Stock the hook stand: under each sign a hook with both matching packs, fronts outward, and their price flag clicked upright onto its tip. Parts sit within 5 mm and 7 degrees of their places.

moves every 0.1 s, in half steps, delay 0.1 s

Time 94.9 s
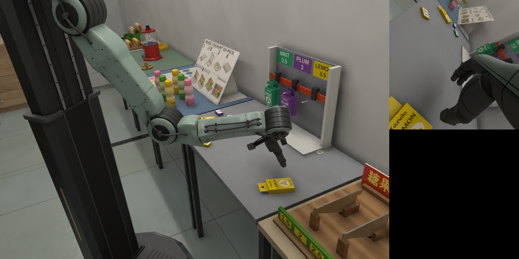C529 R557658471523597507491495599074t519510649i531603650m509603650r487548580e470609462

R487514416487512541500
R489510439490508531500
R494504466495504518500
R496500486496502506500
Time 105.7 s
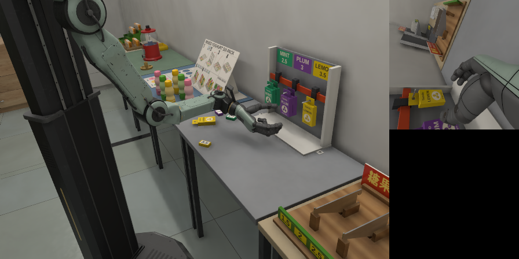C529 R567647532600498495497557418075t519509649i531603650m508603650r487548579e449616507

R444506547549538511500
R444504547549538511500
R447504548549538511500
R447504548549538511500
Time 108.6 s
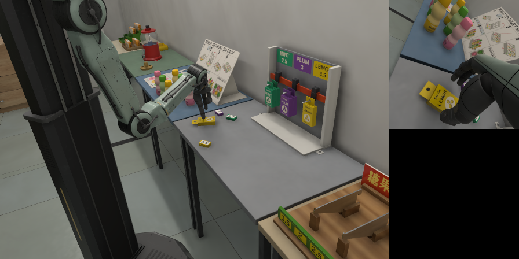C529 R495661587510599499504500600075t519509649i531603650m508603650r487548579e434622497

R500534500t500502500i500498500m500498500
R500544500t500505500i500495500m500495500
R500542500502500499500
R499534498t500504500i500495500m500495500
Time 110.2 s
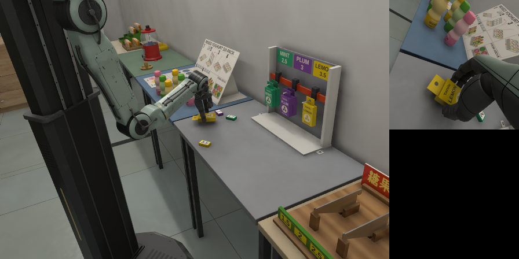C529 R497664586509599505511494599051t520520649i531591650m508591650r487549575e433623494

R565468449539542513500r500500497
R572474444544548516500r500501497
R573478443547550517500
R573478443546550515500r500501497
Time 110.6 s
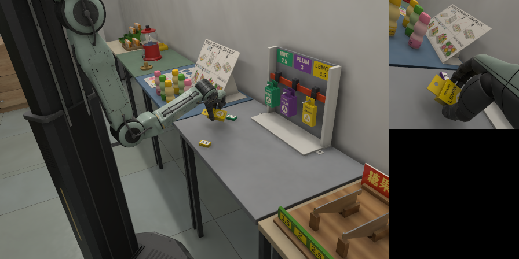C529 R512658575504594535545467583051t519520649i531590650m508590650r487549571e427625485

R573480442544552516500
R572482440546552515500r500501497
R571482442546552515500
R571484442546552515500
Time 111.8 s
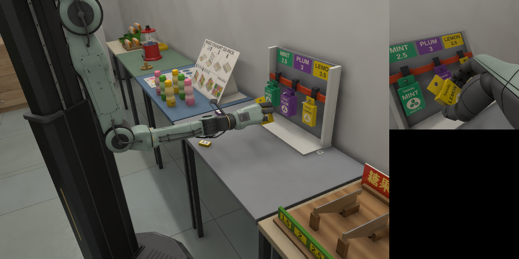C529 R561644537566534567575459447051t519520649i531589650m508590650r487551567e423625481

R572494444539548500500
R570494445544544505500
R564494448542538506500
R555496456539532505500
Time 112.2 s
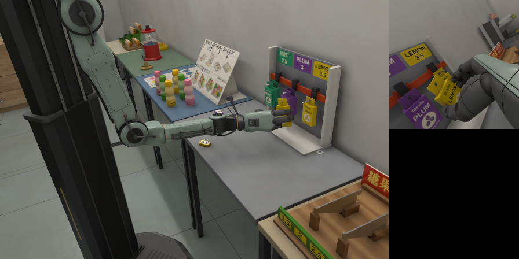C529 R577642524585516550553482417051t519520649i531589650m508590650r487551567e436623487

R544496465532526503500
R533496475523520503500
R518498486512512503500
R507500497
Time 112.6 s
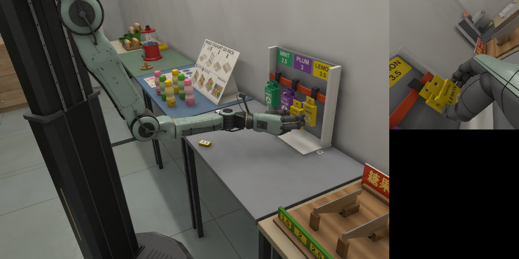C529 R585641518591509540540499408051t519520649i531589650m508590650r487551567e443621490

hold
hold
R506498504500502500500
R515498509501502502500
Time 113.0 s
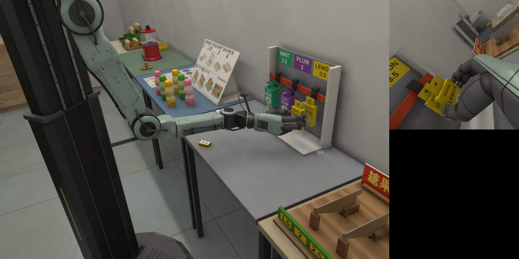C529 R585641518592510539539500408051t519520649i531589650m508590650r487551567e444621491

R519498509
R519498509
R519498509
R521498508
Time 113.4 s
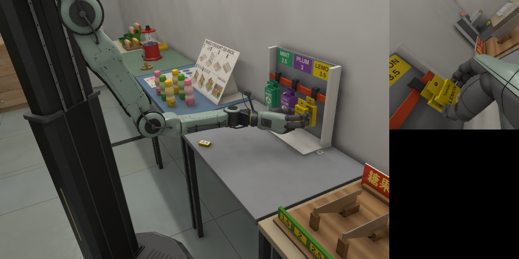C529 R590641520592510539539500408051t519520649i531589650m508590650r487551567e449619493

R518502507
R511504506
hold
R500500500
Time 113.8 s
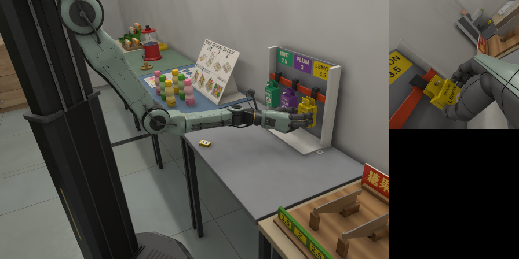C529 R593641521592510539539500408051t519520649i531589650m508590650r487551567e452618494

hold
hold
Rt501508499i500496499m499496499
R500502500t500503500i500499500m500498500
Rt500499500i500501500m500501500
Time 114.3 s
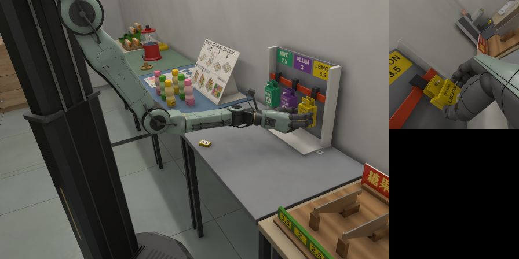C529 R593642521592511539539500408052t519519649i531590650m508590650r487551567e452618494

hold
Ri500501500m500501500
Rt500499500i500501500m500501500
Rt500497500i500503500m500503500
Rt500494500i500507500m500508500r500499504
Rt500496500m500506500r500499506
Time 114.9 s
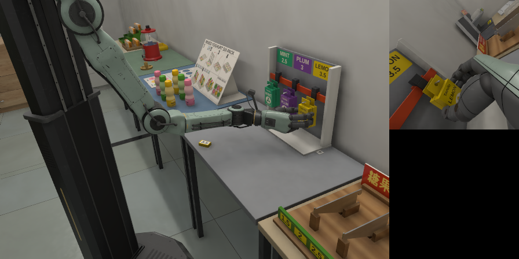C529 R593642521592510539539500408058t519516649i531593650m508593650r487551567e452618494

Rt500499500r500499506
R497500499r500499507
R482500493t501500500i500501500m500501500r500499506
R464500488498500501500r500499505
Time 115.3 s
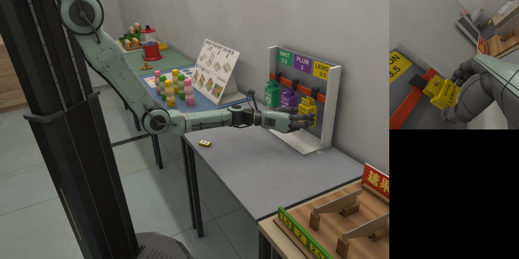C529 R592642521592510539539500408065t519513649i531598650m508598650r487550576e450619493

R452504495495500504500
R446508511491498509500r500499501
R443514540483496516500
R443520564476494524500
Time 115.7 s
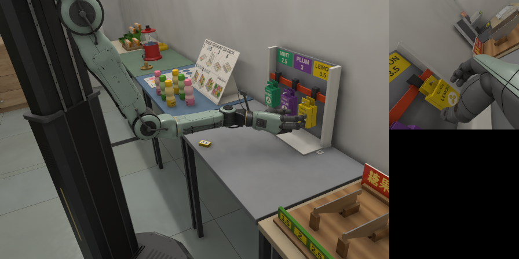C529 R581643522591518538540497408066t520513649i531599650m508599650r487548579e440622491

R442522581472492530500
R440524588472492534500
R442522591470490537500
R443522593468488541500
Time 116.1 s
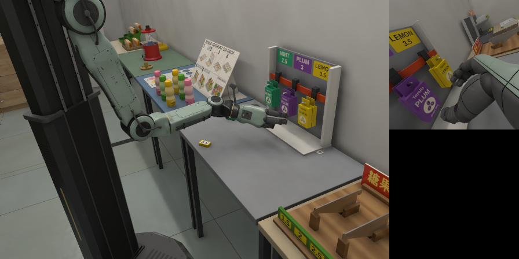C529 R567650540581546536546489412067t520513649i531599650m508599650r487548579e437622494

R442522596467486543500
R441520598467484545500
R438520597468482547500
R438518597468482547500
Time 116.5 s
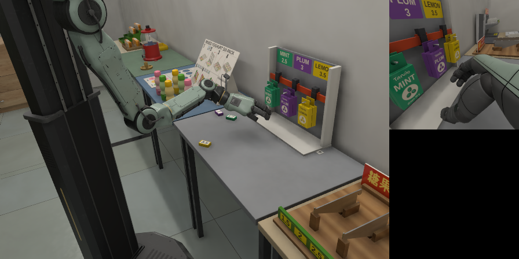C529 R553656560557577528559485421067t520513649i531599650m508599650r487548579e441619505

R439516595467482549500
R438514593467482549500
R441514585472484545500
R447510574476484539500
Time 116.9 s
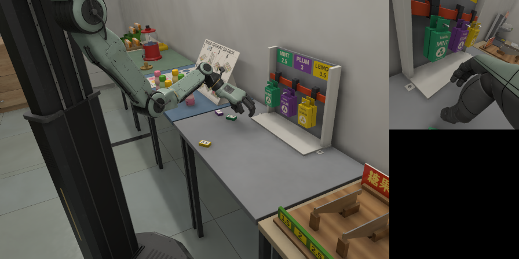C529 R538661580523597512573491433067t520513649i531599650m508599650r487548579e449609524

R459506555481486532500
R469504540486490524500
R483502521493496514500
hold
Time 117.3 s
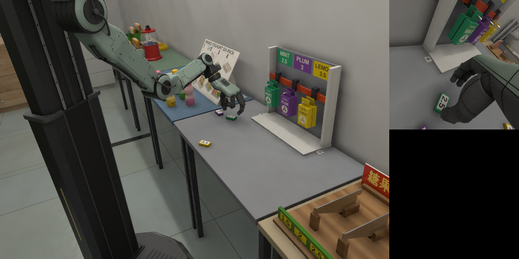C529 R529663590503600501580499440067t520513649i531599650m508599650r487548579e453602533

R500498500
R500498500500500500500
hold
R500502500
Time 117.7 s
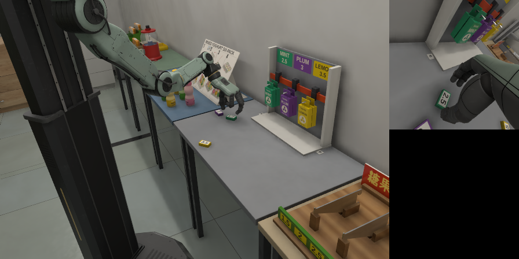C529 R528662591500600500580500440067t520513649i531599650m508599650r487548579e454601535

R502512499
R502526499t500501500i500499500m500498500
R502534499t500504500i500495500m500495500
R500536500t500505500m500494500
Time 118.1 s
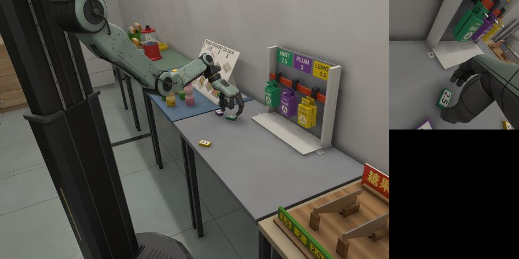C529 R528666591500600500580500440066t520513649i531598650m508598650r487548579e454600535

R500530500i500495500m500494500
R500522500t499504500i500495500m500494500
Rt499504500i500494500m500494500
R500502500t500504500i500494500m500494500
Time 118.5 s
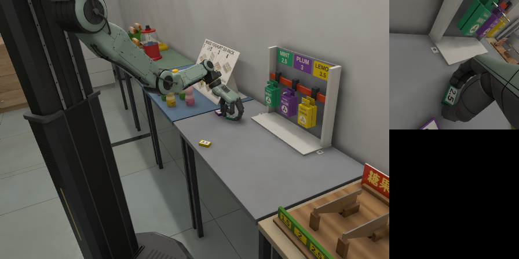C529 R529672591500600500580500440053t519519649i531591650m508590650r487548579e455599536

Rt500505500i500494500m500494500
Rt500505500i500494500m500494500
Rt500500499i500494500m500499500
Rt501510498i499496499m500495498r500500499
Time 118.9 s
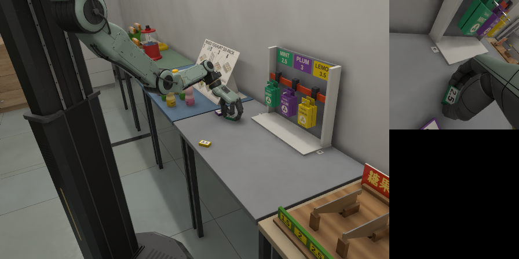C529 R529672591500600500580500440045t519521649i531585650m508585651r487548579e455599536

Rt502523495i498491497m499490496r500500497
R500484500t503534492i498487496m499486495r500500496
R499462498i498486496m499486495
R505454498493492490500i499485496m500485495r500500497
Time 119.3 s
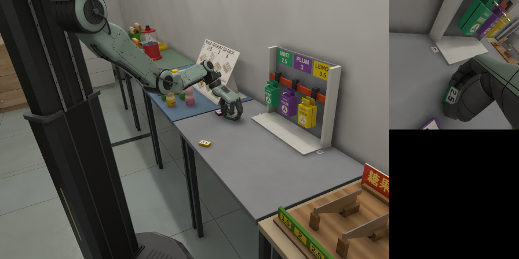C529 R529670591500600500580500440042t520523648i531584650m508584650r487548576e454600535

R511460495486482478500r500500497
R516468493479476468500r500500497
R520472491475472459500r500501497
R522474490473468455500r500501497
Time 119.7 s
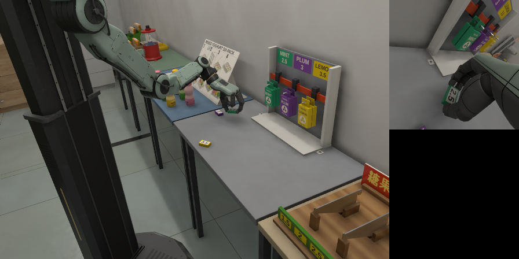C529 R532661590519598490585478453042t519523649i531584650m509584650r487548572e448605532

R520478487473466453500
R520478487473466453500r500501497
R522478486472466456500
R521478484472466456500
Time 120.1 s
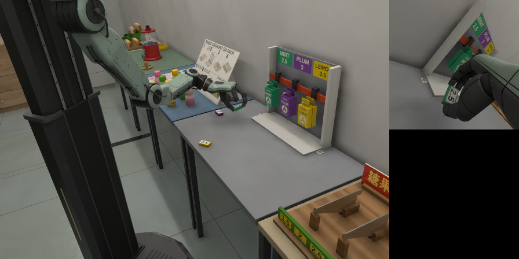C529 R539655586554581480580442483042t519523649i531584650m509584650r487550569e441612523

R522480481473466455500r500502499
R522480481472466456500
R522478481472466458500
R519478483474466461500
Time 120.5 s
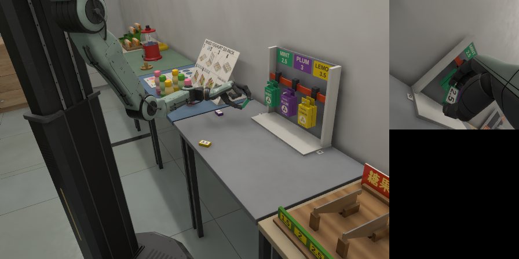C529 R545649583582555482557420517042t519523649i531584650m509584650r487552567e437618511

R517478484474470466500
R517480484475472467500
R517482484476474471500
R515482485478476475500
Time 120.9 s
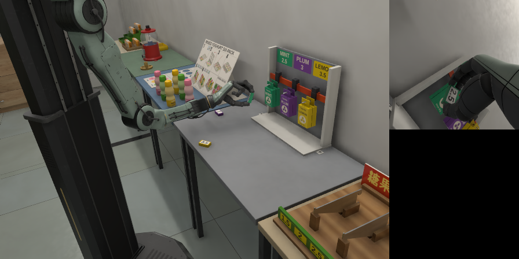C529 R549643580595529493529415543042t519523649i531584650m509584650r487552567e436621502

R515478485479478477500
R513480485478480479500
R512482488479482481500
R510482489479484481500
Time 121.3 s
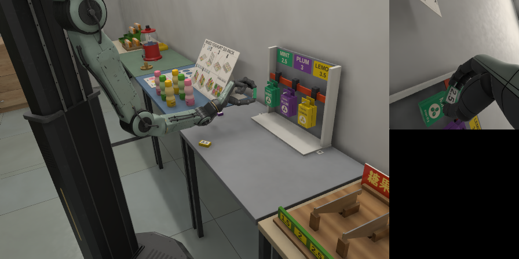C529 R552638577599513505507421561042t519523649i531584650m509584650r487552567e436622496

R510486487479484481500
R510486487477484484500
R509488490476486485500
R509490490475488483500
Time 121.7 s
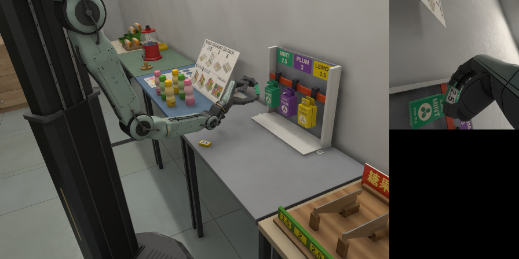C529 R555634575599502515490433573042t519523649i531584650m509584650r487552567e436623492

R509494490475488483500
R507496490474486485500
R507496490472488486500
R509496490470490487500
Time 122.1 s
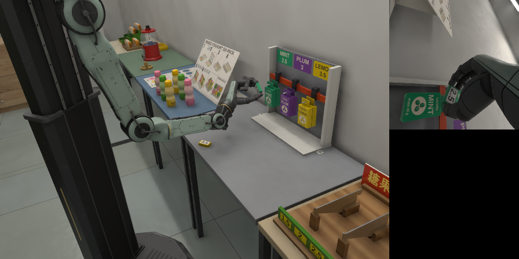C529 R556632573597494525475451583042t519523649i531584650m509584650r487552567e437623490

R508496492471490489500
R508494494469490490500
R509494496467490490500
R509494496467492490500
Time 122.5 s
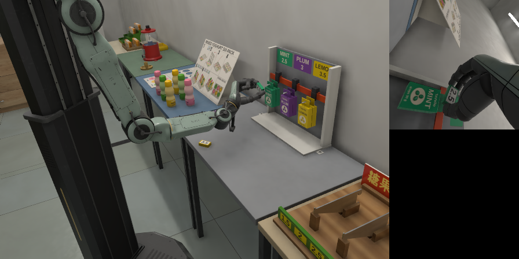C529 R558631572594493534465474590042t519523649i531584650m509584650r487552567e438623488

R510494498467492490500
R511494500471494493500
R511494500476496495500
R506496499486498498500
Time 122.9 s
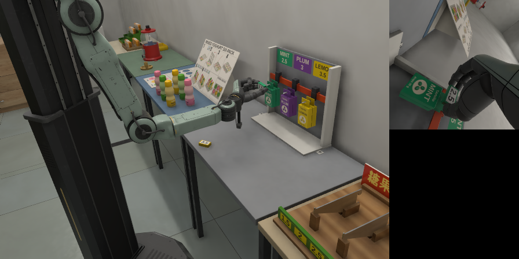C529 R560630571592496540460497592042t519523649i531584650m509584650r487552567e441622488

hold
hold
hold
hold
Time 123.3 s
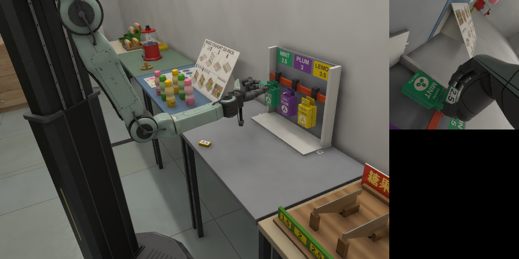C529 R560630571591497541459501591042t519523649i531584650m509584650r487552567e441622488

hold
R498502501
hold
R498500501
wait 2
R507498501
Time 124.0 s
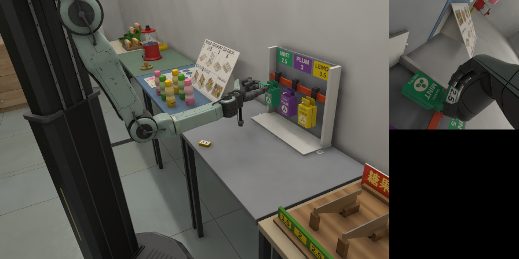C529 R560630572591497541459501591042t519523649i531584650m509584650r487552567e441622488

R514498502503502501500
R517498503
R513500505
R511498506
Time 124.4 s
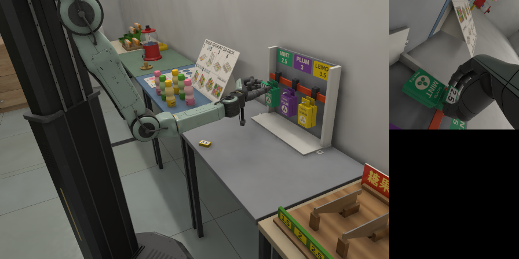C529 R563630572592497540460500592042t519523649i531584650m509584650r487552567e444621490

R509500505
R505500502
hold
hold
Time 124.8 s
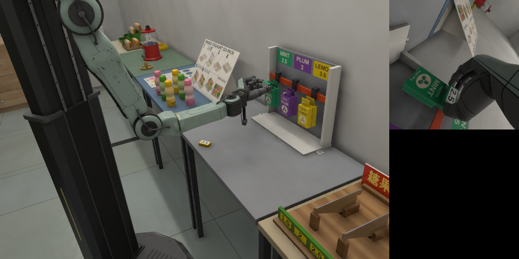C529 R565630573592497540460500592042t519523649i531584650m509584650r487552567e445621490

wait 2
R505500502
R511500506
R513498505
R511500504
R511498504
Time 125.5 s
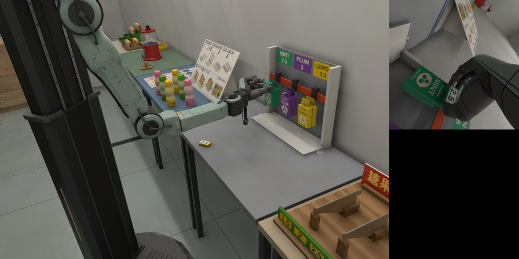C529 R566630574592497540460500592042t519523649i531584650m509584650r487552567e447620491

hold
R504500500
R497500497
R494500496t504532492i498486497m498485495
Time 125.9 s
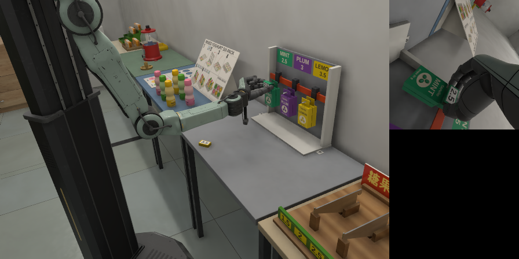C529 R566630574592497540460500592042t519523649i531584650m509584650r487552567e446621491

R491500495
hold
R492502497
hold
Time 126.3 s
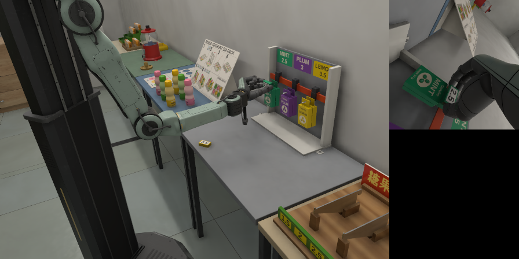C529 R565629573592497540460500592042t519523649i531585650m507584650r487552567e445621490

hold
hold
hold
R497502499t502516497i499492498m500492497
R500502500t499500500i500499500m500499500
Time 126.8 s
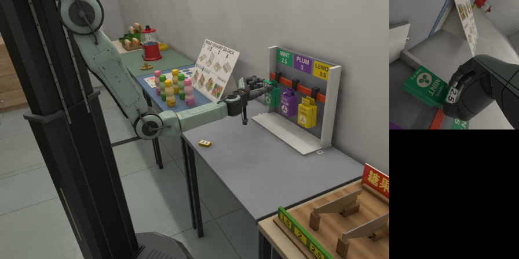C529 R566629573592497540460500592042t520523649i531585650m507584650r487552567e446621490

Rt500499500i500501500m500501500
hold
R500500500t500501500i500501500m500501500
Rt501500500i500501500m500501500
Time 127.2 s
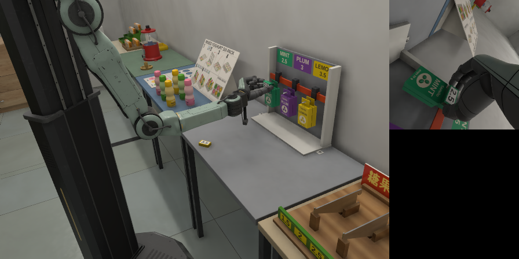C529 R566630573592497540460500592046t519521649i531586650m507586650r487552567e446621490

Rt500496500i500505500m500505500r500500501
Rt500494500i500508500m500509500r500498505
Rt500496500i500506500m500507500r500497508
Rt501500500r500497508
